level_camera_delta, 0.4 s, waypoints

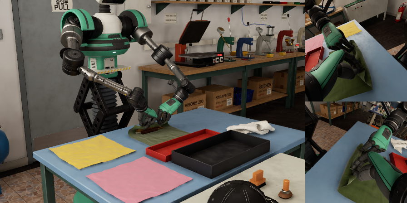R -51 512 1622, -22 94 26, 75 0 66, 0, tips 15 43 122, 23 55 125, 6 54 124, -10 43 56, -22 42 51. L 39 513 1696, -23 94 25, 75 1 67, 0, tips 16 -43 122, 24 -55 125, 5 -54 124, -10 -43 56, -22 -41 51. Base. Camera 555, 0 23 97, 100 1 0

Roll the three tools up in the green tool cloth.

R503509496500500501500t501510496i499494498m501497499r500500500l501499501 L503509497501500500501t500492497i499506498m500504498r500500500l501501501
